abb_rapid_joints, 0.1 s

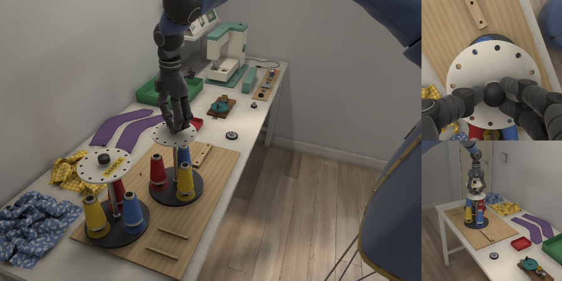R joints 123 5 -118 95 -63 30 14, 739 128 1020, 0 0 -100, -97 24 0, 17, tips 0 -20 176, 15 19 177, -15 19 178. Torso joints 626. Base. Camera 223 684 1503, 45 -67 -58, -81 -58 4
MoveAbsJ [122.6,4.6,-117.7,95.1,-62.8,30.0,13.9], vmax, fine, tool0;
g_MoveTo 16.6;
Set_thumb [0.0,-19.9,176.1];
Set_index [15.2,18.8,177.3];
Set_middle [-15.2,19.5,177.8];
Set_torso [626.2];
Set_base [0.0,0.0,0.0];

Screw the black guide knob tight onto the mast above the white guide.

MoveAbsJ [120.2,5.8,-114.0,94.7,-67.1,28.2,39.4], vmax, fine, tool0;
g_MoveTo 1.8;
Set_thumb [0.0,-5.2,170.0];
Set_index [15.2,9.1,173.5];
Set_middle [-15.2,7.8,173.8];
Set_base [0.0,0.1,0.0];
